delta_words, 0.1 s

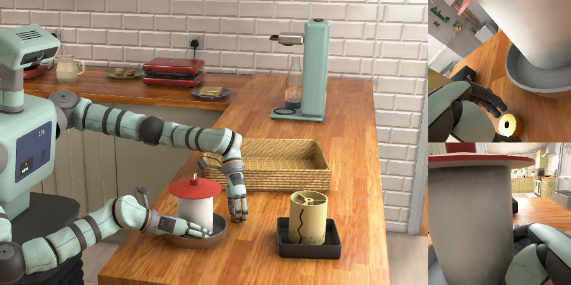R -57 727 1375, 42 63 65, 87 -8 -48, 81, tips 15 -20 98, 18 98 99, 5 98 100. L 64 723 1473, 0 100 0, -37 0 93, 38, tips 13 -14 105, 20 -64 106, 5 -65 106. Base. Camera 743, 0 33 94, 100 -1 0

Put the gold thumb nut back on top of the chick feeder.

R right 1 down 8 near 2 tipleft 1 close 1t497499500i500500500m498500500 L right 2 down 6 tipaway 0 close 1t500500500i500500500m500500500 B500500500
